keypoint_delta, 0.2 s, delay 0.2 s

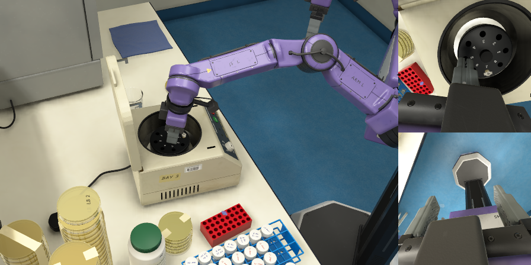R 364 761 1135, 0 100 0, 37 0 93, 94. L -30 958 872, -13 99 1, 10 0 100, 2. Camera 1150, 3 73 68, 100 -4 0

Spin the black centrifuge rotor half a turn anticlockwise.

R500500500 L475536500500501504499501495
